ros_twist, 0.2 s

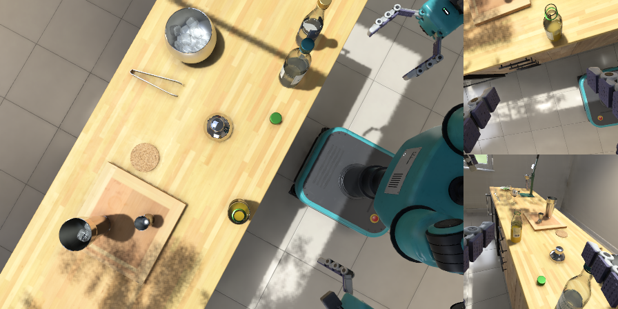R 427 -111 391, 43 89 -15, 90 -44 -6, 116. L 353 425 397, 40 6 -92, -5 -99 -8, 116. Camera 600 288 1101, 4 -5 -100, -88 -47 -1

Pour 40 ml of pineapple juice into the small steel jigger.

right_twist: {linear: {x: 0.002, y: -0.003, z: -0.094}, angular: {x: 0.00, y: 0.00, z: 0.00}}
right_gripper: {position: 0.116}
left_twist: {linear: {x: -0.002, y: -0.005, z: -0.094}, angular: {x: 0.00, y: 0.00, z: 0.00}}
left_gripper: {position: 0.116}
